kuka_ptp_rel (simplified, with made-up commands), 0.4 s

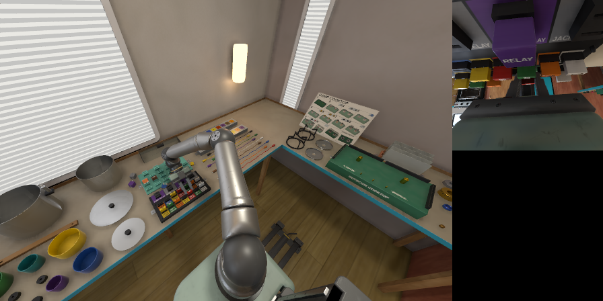R joints 36 74 53 84 -42 95 29, 477 -40 47, -70 1 -72, 0 -100 0, 27. Torso joints 536. Base. Camera -5 97 773, 56 -47 -68, -65 -76 0

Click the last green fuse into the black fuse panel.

PTP_REL {A1 0.06, A2 0.01, A3 0.08, A4 -0.14, A5 0.26, A6 0.26, A7 -0.25}
GRIP(42.3)
